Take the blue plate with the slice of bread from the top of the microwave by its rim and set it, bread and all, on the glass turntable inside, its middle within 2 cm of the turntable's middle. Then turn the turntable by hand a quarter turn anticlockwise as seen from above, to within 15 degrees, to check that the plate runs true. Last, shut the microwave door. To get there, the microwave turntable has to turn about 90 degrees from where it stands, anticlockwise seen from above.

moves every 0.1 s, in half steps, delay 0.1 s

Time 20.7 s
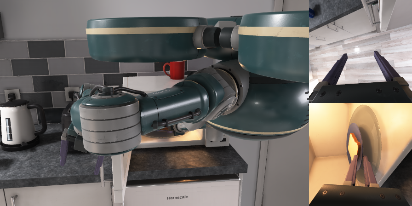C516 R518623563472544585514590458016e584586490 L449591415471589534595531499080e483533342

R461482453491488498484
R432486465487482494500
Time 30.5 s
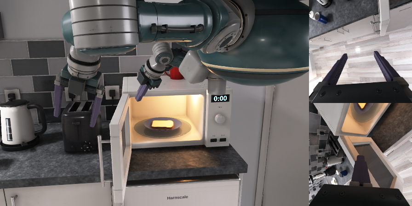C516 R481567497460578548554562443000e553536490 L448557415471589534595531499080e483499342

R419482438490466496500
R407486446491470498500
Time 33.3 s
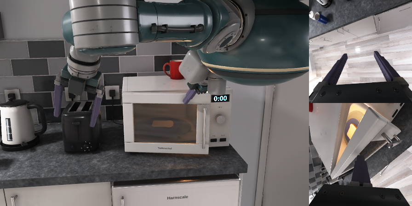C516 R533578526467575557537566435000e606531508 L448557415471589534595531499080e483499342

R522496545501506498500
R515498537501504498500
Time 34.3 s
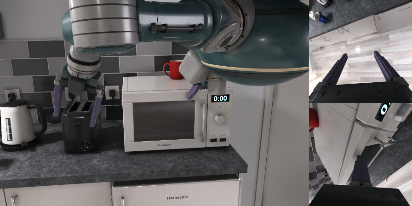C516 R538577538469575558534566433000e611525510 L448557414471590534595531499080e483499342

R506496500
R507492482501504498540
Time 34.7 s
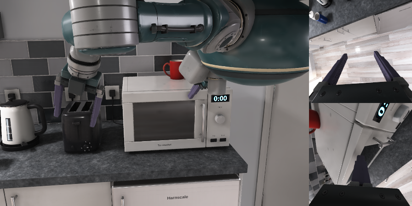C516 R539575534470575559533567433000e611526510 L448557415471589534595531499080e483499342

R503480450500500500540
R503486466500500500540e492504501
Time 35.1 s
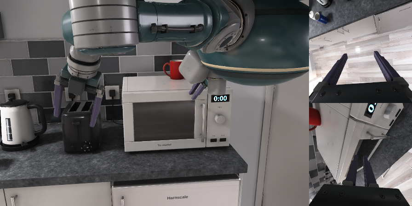C516 R540572526470574560533567434024e610527510 L448557415471589534595531499080e483499342

R500500500500500500540
R500500500500500500540
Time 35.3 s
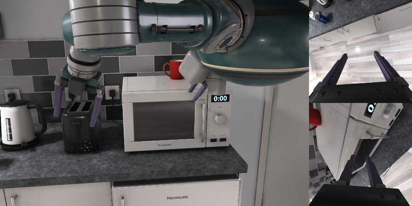C516 R540572526470574560533567434042e610527510 L448557415471589534595531499080e483499342

R500500500500500500538
hold
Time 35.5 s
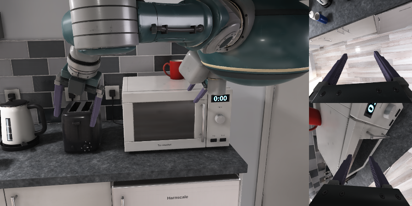C516 R540572526470574560533567434060e610527510 L448557415471589534595531499080e483499342

hold
hold
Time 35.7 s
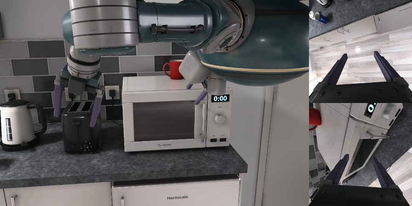C516 R540572526470574560533567434078e610527510 L448557415471589534595531499080e483499342

hold
hold
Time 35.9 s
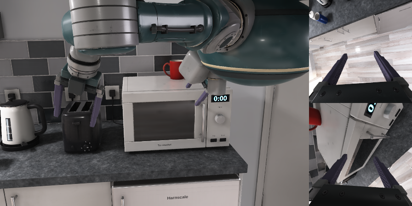C516 R540572526470574560533567434080e610527510 L448557415471589534595531499080e483499342

hold
hold
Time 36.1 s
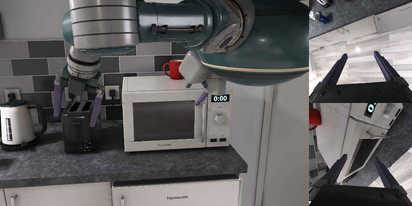C516 R540572526470574560533567434080e610527510 L448557415471589534595531499080e483499342

hold
hold
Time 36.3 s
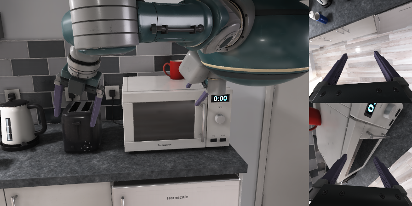C516 R540572526470574560533567434080e610527510 L448557415471589534595531499080e483499342

hold
hold
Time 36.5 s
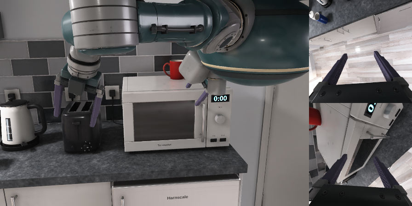C516 R540572526470574560533567434080e610527510 L448557415471589534595531499080e483499342

done
